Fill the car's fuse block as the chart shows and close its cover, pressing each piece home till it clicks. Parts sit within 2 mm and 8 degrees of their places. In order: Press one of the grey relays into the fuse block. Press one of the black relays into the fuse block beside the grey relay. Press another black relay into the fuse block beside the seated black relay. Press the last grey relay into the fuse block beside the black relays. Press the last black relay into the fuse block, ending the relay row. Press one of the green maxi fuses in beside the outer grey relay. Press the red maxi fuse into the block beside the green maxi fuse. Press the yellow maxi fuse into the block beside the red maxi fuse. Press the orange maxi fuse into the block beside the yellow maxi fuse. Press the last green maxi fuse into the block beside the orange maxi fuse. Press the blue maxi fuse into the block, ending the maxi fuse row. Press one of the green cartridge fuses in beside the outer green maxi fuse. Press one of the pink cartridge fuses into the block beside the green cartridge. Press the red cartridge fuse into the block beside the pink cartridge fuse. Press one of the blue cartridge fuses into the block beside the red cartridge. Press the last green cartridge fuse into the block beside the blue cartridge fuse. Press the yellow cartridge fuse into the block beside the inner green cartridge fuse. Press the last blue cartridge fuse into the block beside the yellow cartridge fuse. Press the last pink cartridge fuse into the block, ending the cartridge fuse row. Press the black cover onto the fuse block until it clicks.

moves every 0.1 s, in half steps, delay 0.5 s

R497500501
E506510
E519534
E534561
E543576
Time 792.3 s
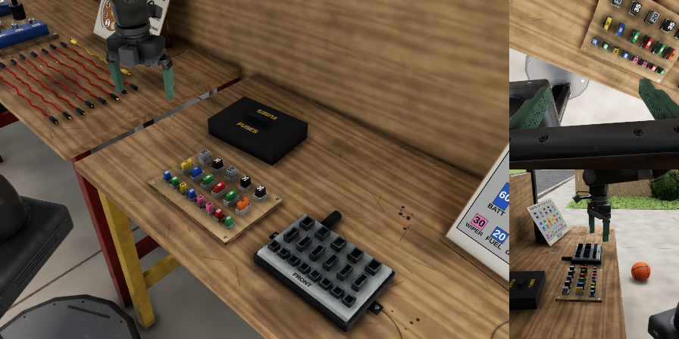C540 R437629469500600500596500473110e352545442

E538568
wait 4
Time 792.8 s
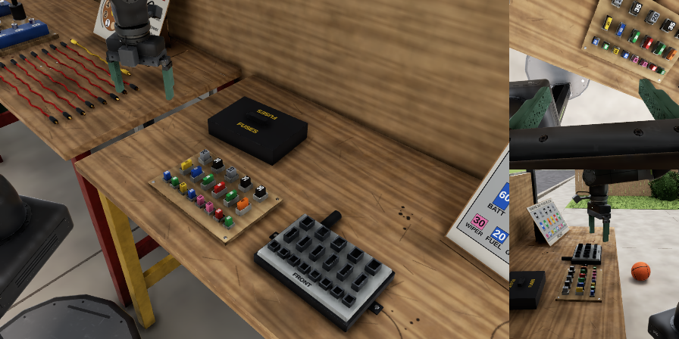C540 R437629469500600500596500473110e352545442

hold
hold
hold
B499498499
B494491493
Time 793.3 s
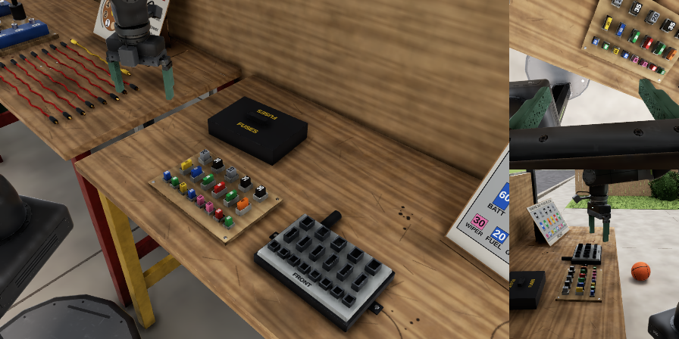C540 R437629469500600500596500473110e352545442

B486480484
B478468475
B472458469
B468452464
B466450461
B466451461
R498498499 B468455465
R497498501 B473461470
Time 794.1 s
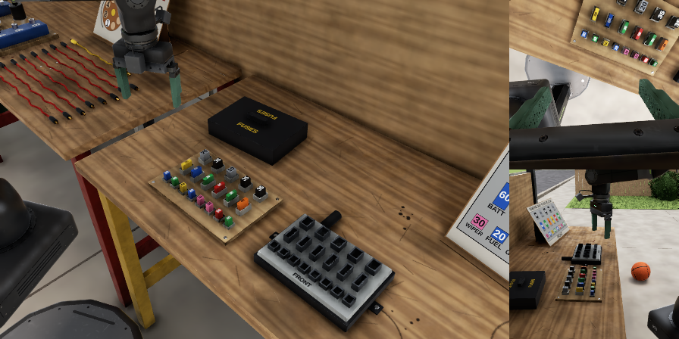C540 R444629458500600500595500469110e359545434

B480470477
B488482485
B495492493
B500491494
B502480489
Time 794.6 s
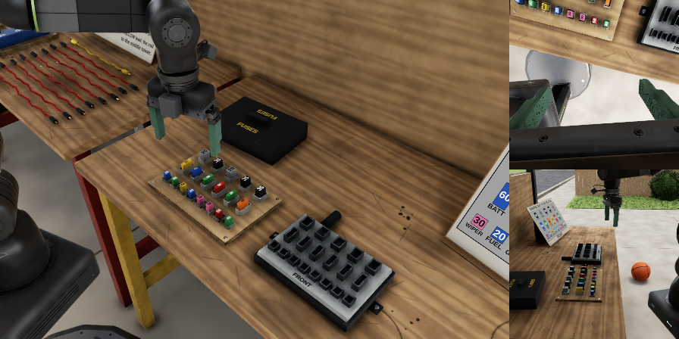C540 R468629418500600500590500457110e380545407

B502466480
B502454473
B502445467
B502439463
B502436461
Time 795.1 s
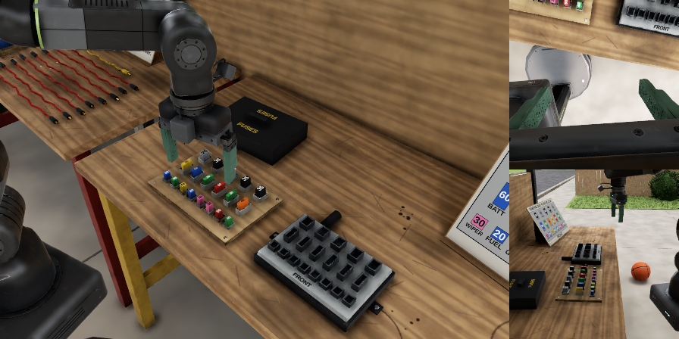C540 R474629403500600500588500452110e386545396

B502436461
B501438463
B501444466
B502452471
B502463477
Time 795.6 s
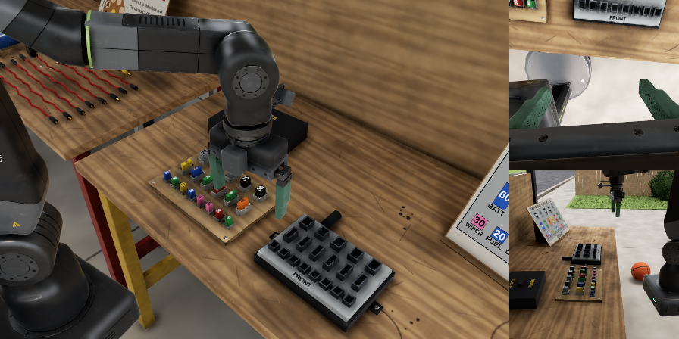C540 R499629381500600500582500443110e410545383

B501475485
B500489493
hold
hold
hold
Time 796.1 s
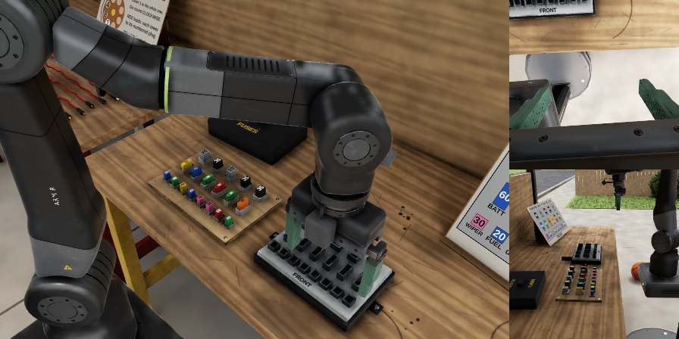C540 R525629348499600500574501433110e437545362

hold
hold
hold
E501499
E513486
